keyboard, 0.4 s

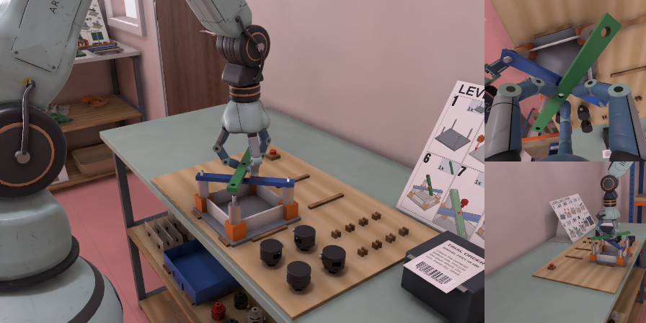R -2 395 810, 0 100 0, 98 0 -22, 25, tips 0 -22 133, 17 10 132, -17 10 132. Base. Camera 517, -1 42 91, 100 3 0

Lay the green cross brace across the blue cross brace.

> f4 l1 x15
